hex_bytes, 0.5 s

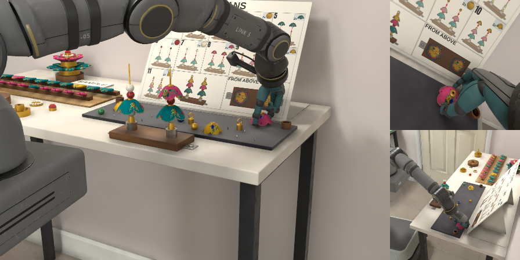R 154 326 1074, -25 96 8, 62 10 78, 31, tips 13 7 105, 12 65 106, 5 37 60. Camera 344, 0 31 95, 100 0 0

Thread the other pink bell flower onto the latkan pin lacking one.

9E963E5C680480182ECC9800800800800800800800800800
